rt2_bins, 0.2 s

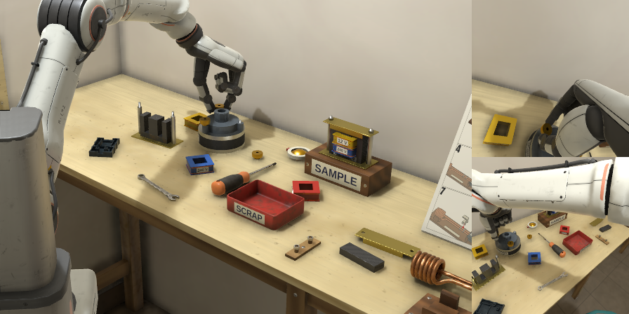R 712 -376 85, -1 0 -100, 31 -95 0, 7, tips 23 46 176, 22 87 178, 9 62 96, -14 57 85, -30 57 77. Base. Camera -1066 -263 799, 90 -8 -43, -8 -100 1

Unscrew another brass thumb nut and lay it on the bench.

0 128 129 128 128 128 182 255 128 128 128 128 127 128 128 128 126 129 128 126 128 128 127 128 128 128
